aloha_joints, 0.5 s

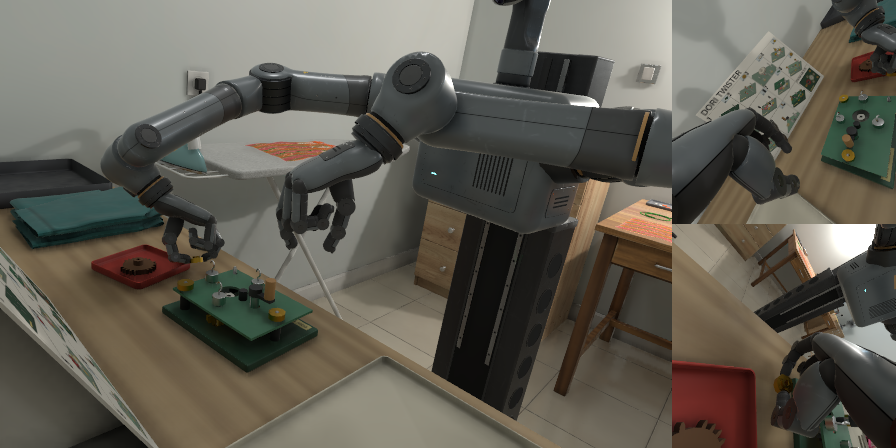R joints 73 62 -85 70 138 -95 -152, 532 -275 32, 5 38 -92, -95 29 7, 9, tips 17 28 107, 25 64 109, 6 44 65, -13 42 58. L joints 76 69 -68 127 65 -64 55, 547 64 207, 0 1 -100, -89 45 0, 17, tips 16 -23 123, 26 -70 125, 6 -43 75, -13 -40 67. Torso joints 597. Camera 917 500 426, -65 -69 -32, -75 65 13
[1.335, 1.206, -1.184, 2.217, 1.142, -1.118, 0.954, 0.18, 0.016, -0.023, 0.123, 0.026, -0.070, 0.125, 0.006, -0.043, 0.075, -0.013, -0.040, 0.067, 1.278, 1.079, -1.485, 1.227, 2.403, -1.665, -2.659, 0.10, 0.017, 0.028, 0.107, 0.025, 0.064, 0.109, 0.006, 0.044, 0.065, -0.013, 0.042, 0.058, 0.597]

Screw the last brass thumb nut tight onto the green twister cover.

[1.338, 1.207, -1.182, 2.216, 1.148, -1.121, 0.952, 0.19, 0.017, -0.023, 0.123, 0.026, -0.069, 0.125, 0.006, -0.043, 0.075, -0.013, -0.040, 0.067, 1.034, 1.286, -1.241, 1.406, 2.531, -1.466, -2.623, 0.06, 0.018, 0.029, 0.106, 0.026, 0.060, 0.107, 0.006, 0.044, 0.065, -0.013, 0.042, 0.058, 0.595]
